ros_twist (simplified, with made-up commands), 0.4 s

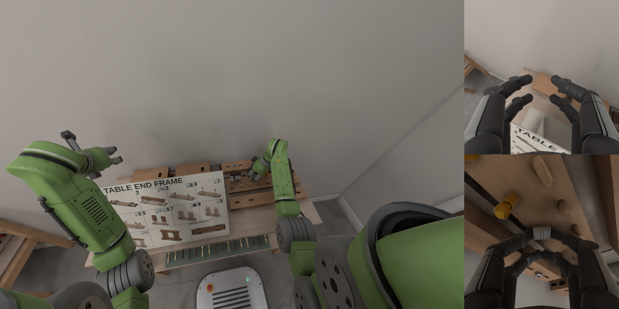R 548 -197 899, 19 28 -94, -82 57 0, 23, tips 18 -18 146, 18 21 146, -18 7 142, -18 -7 143. L 510 355 1178, 66 24 -71, 39 -92 6, 29, tips 18 22 147, 18 -22 147, -18 -22 147, -18 22 147. Base. Camera 109 -13 1589, 65 -11 -75, -17 -98 0

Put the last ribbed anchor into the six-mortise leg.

right_twist: {linear: {x: -0.001, y: 0.001, z: 0.020}, angular: {x: 0.00, y: 0.00, z: 0.00}}
right_gripper: {position: 0.008}
right_thumb: {thumb_x: 0.000, thumb_y: -0.016, thumb_z: 0.006}
right_index: {index_x: 0.000, index_y: 0.023, index_z: 0.011}
right_middle: {middle_x: 0.000, middle_y: 0.024, middle_z: 0.009}
right_ring: {ring_x: 0.000, ring_y: -0.025, ring_z: 0.011}
left_twist: {linear: {x: 0.000, y: -0.001, z: 0.000}, angular: {x: 0.00, y: 0.00, z: 0.00}}
left_gripper: {position: 0.028}
left_thumb: {thumb_x: 0.000, thumb_y: 0.000, thumb_z: 0.000}
left_index: {index_x: 0.000, index_y: 0.000, index_z: 0.000}
left_middle: {middle_x: 0.000, middle_y: 0.000, middle_z: 0.000}
left_ring: {ring_x: 0.000, ring_y: 0.000, ring_z: 0.000}
cmd_vel: {linear: {x: 0.000, y: 0.000}, angular: {z: 0.000}}
